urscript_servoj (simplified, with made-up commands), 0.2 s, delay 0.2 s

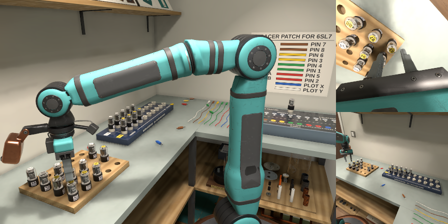R joints -17 -4 108 0 75 -12, 591 158 117, 0 0 -100, -48 88 0, 42. Base. Camera 227 745 514, 11 -94 -33, -99 -11 -2
servoj([-0.2891, -0.0621, 1.8868, 0.0020, 1.3121, -0.2129])
rq_move(159)
set_base([0.000, 0.000, 0.0000])

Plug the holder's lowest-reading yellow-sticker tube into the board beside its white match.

servoj([-0.2879, -0.0489, 1.9381, 0.0019, 1.2488, -0.2229])
set_base([0.000, 0.000, -0.0002])
